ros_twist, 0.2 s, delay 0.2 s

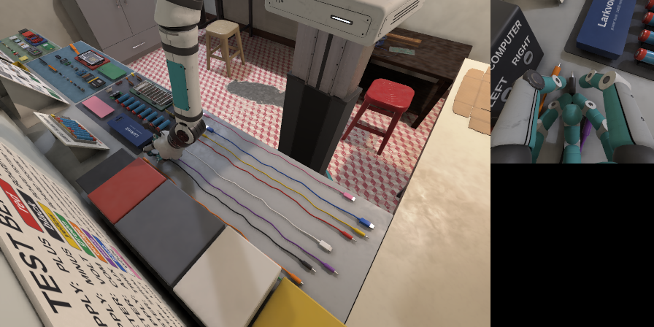R 588 -224 22, 32 -62 -72, -79 24 -56, 22, tips 0 -28 147, 28 -9 147, 3 8 147, 12 -17 93, -9 -1 147. Base. Camera 717 393 669, -40 -44 -80, -72 70 -3

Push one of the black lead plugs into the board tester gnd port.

twist: {linear: {x: -0.002, y: -0.003, z: 0.014}, angular: {x: 0.00, y: 0.00, z: 0.00}}
gripper: {position: 0.021}
thumb: {thumb_x: 0.000, thumb_y: 0.000, thumb_z: 0.000}
index: {index_x: 0.000, index_y: 0.000, index_z: 0.000}
middle: {middle_x: 0.003, middle_y: 0.001, middle_z: 0.005}
ring: {ring_x: 0.000, ring_y: 0.000, ring_z: 0.000}
little: {little_x: 0.000, little_y: 0.000, little_z: 0.000}
cmd_vel: {linear: {x: 0.000, y: 0.000}, angular: {z: 0.00}}
